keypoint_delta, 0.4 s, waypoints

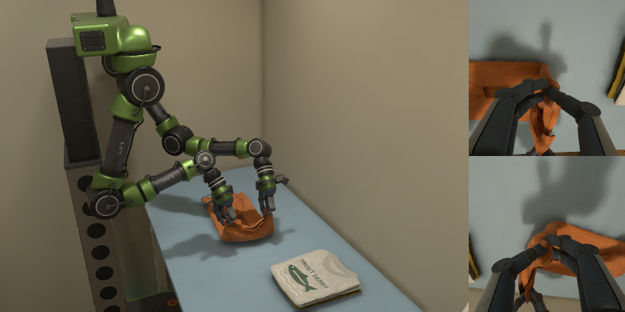R -51 791 1250, 11 99 10, -66 0 75, 0, tips 0 -7 141, 12 7 144, -12 8 144. L 98 789 1300, 2 100 -4, 29 -4 -96, 0, tips 0 5 140, 12 -7 144, -12 -6 144. Base. Camera 1693, -1 39 92, 100 3 0

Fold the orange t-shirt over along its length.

R482471526516495512513496510t500518490i500485492m500485493 L490469537502500495502501495t500485491i500513494m500514493 B500500500
